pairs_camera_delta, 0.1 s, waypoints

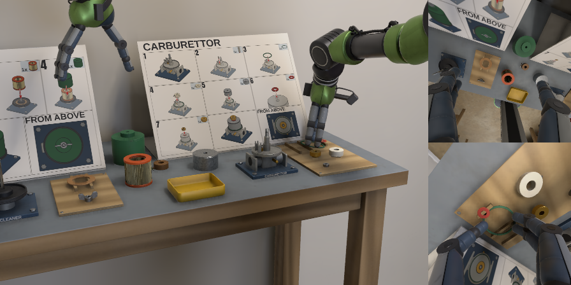R 248 -11 1309, -15 96 23, -22 20 -96, 41, tips 0 -29 145, 12 29 147, -12 29 147. L -244 -152 1080, -1 94 34, 82 -18 54, 126, tips 0 75 145, 12 -74 147, -12 -74 147. Base. Camera 423, -1 -95 -31

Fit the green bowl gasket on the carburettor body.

R: position x=-11 y=-5 z=-7 grip=-15 thumb thumb_x=+0 thumb_y=+26 thumb_z=-10 index index_x=+0 index_y=-21 index_z=-7 middle middle_x=+0 middle_y=-21 middle_z=-7 | L: position x=+0 y=+0 z=+0 | base forward=+0 left=+0 turn_left=+0.0
